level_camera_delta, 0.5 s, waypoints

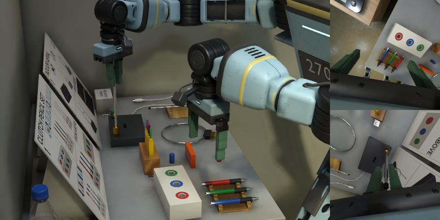R -148 583 1511, 1 100 2, -69 2 -73, 17. L 94 584 1118, 0 100 0, -45 0 89, 110. Base. Camera 795, 0 41 91, 100 0 0

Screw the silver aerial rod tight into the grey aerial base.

R501500501499372498500 L500500500 B500500500
